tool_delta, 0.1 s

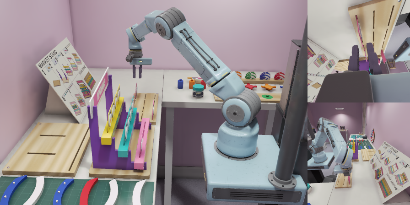R -86 558 1451, -1 96 -26, 100 0 -5, 16. Base. Camera 1498, 0 44 90, 100 0 0

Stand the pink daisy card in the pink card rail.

R508499508500500500500 B500500500
